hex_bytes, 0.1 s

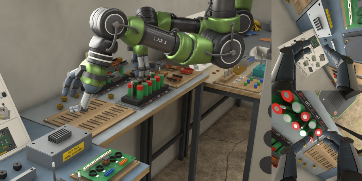R 25 494 1422, 4 100 0, 38 -1 -93, 33, tips 0 -26 146, 12 24 147, -12 25 147. L -160 401 943, -53 77 36, 28 56 -78, 34, tips 0 26 146, 12 -25 147, -12 -25 147. Base. Camera 1463, 1 37 93, 100 -2 0

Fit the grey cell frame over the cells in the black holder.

81D79F7BB7F580173CAD28007F180080080C80080080D800800800800800800800BBA800800800800800800800800800800800800
